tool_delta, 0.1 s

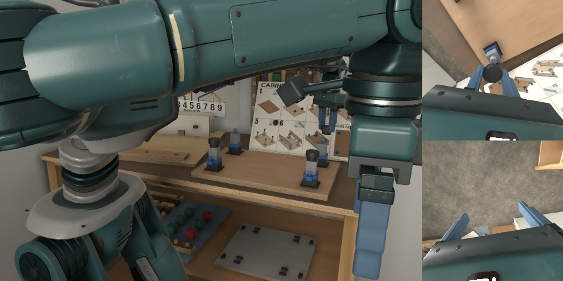R 153 189 322, 0 100 0, 36 0 93, 110. L 392 310 1195, -1 100 0, -39 0 92, 39. Base. Camera 462, 0 29 96, 100 0 0

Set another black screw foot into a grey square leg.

R500500500 L511499507500500500492
